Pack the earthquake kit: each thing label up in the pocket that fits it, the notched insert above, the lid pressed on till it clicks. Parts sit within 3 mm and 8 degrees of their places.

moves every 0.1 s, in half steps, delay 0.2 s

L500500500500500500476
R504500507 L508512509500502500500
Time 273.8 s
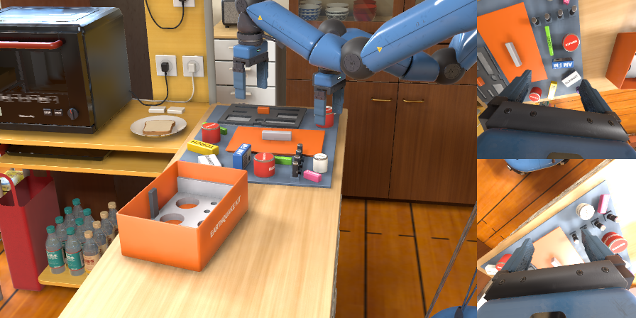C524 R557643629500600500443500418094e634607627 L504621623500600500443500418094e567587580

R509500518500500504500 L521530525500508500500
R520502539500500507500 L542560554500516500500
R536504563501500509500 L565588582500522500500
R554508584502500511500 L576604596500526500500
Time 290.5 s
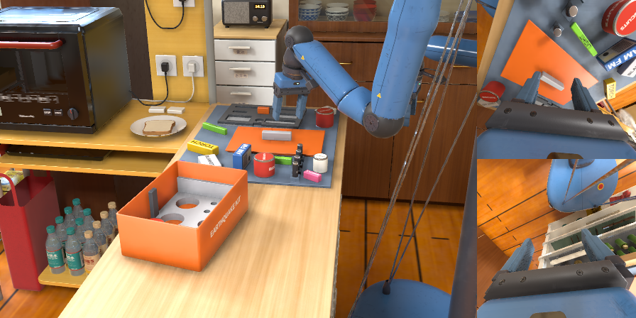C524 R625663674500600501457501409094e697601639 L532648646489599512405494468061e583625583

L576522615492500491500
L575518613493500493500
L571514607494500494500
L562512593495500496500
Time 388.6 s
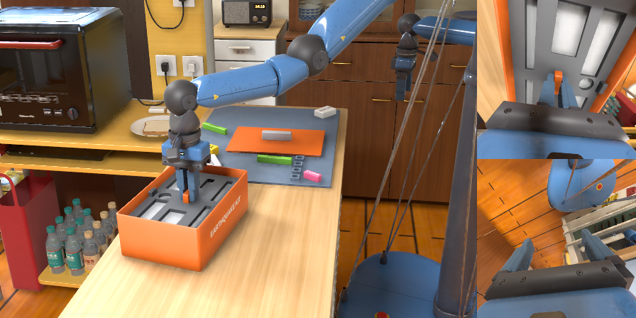C524 R633658718500600500457500410094e704596682 L468653538500600500407500536013e536584577

L500508500
hold
L503504501
hold
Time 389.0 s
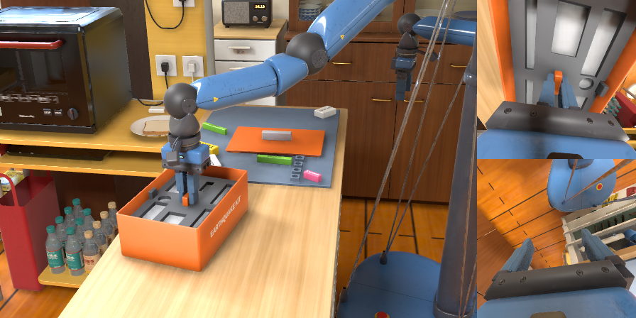C524 R633658718500600500457500410094e704596682 L467655537500600500407500536014e536583577

hold
L500498500
hold
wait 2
L500500500500500500511
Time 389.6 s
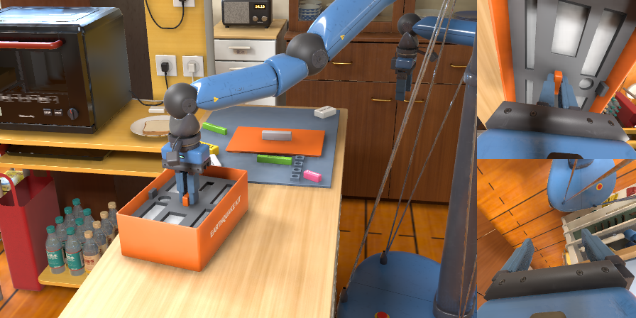C524 R633658718500600500457500410094e704596682 L467655537500600500407500536014e536584577

L500502500
L502502499
hold
hold
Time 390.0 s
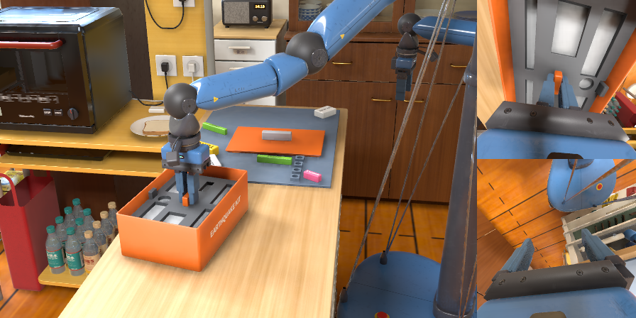C524 R633658718500600500457500410094e704596682 L467655537500600500407500536021e536583577

hold
hold
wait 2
L501500502
hold
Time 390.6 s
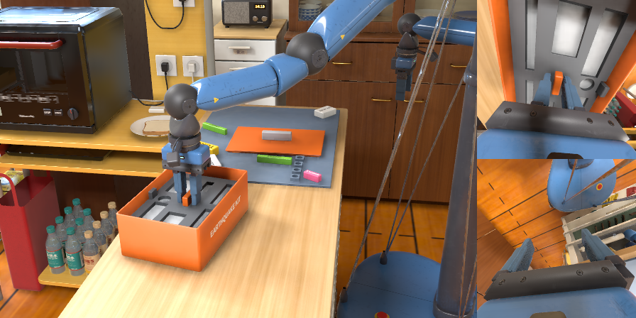C524 R633658718500600500457500410094e704596682 L467655537500600500407500536025e536583577

hold
hold
L500484500500500500539
L499466503
L500456504
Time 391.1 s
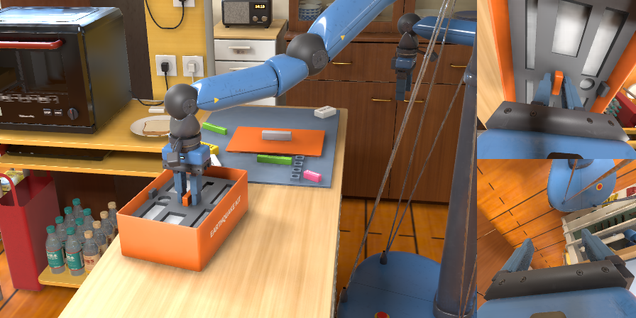C524 R633658718500600500457500410094e704596682 L468655537500600500407500536025e536584577

L501454513500498500500
L504470536500492500500
L506490565500484500500
R500500500 L507500596500478500500
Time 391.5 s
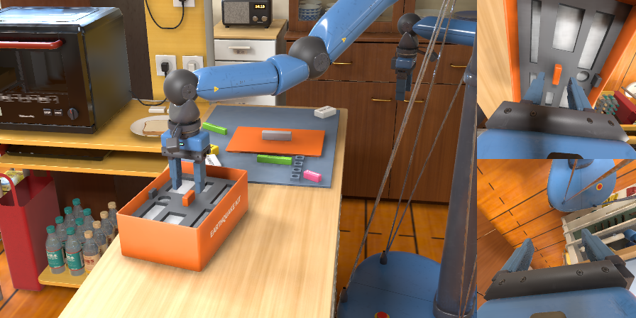C524 R633658718500600500457500410094e704596682 L468647539500600500407500536053e537586578

L509500618502472499500
L512500630502470499500
L512500633500470500500
L512500633502470499500
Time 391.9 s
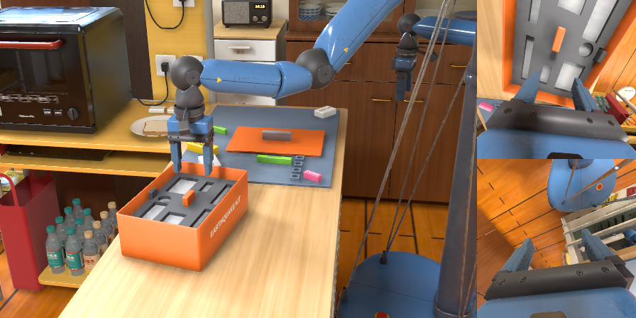C524 R633658718500600501457501410094e704596682 L469645555500600499403500523064e543597589

L512502630502468499500
L512512630502468499500
L510526629502470499500
L509552618502472499500
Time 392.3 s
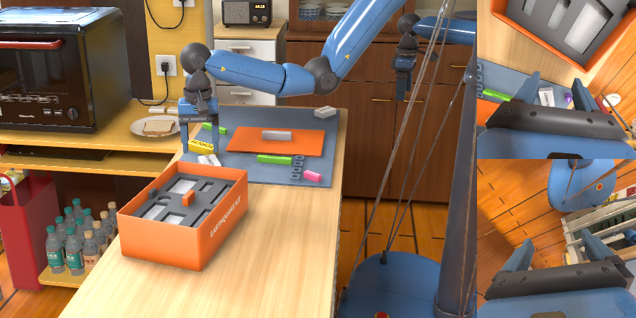C524 R633658718500600500457501410094e704596682 L472645587500600499400500497064e549605603

L509574599502476499500
L507568567500484500500
L504546536501492502500
L501522513
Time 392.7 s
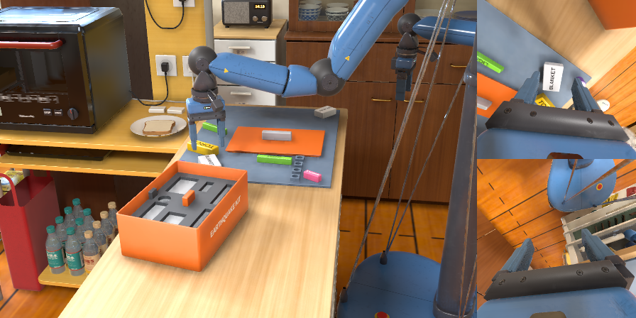C524 R633658718500600500457500410094e704596682 L474656613500600500403500476064e553609613

L499506503
hold
hold
hold
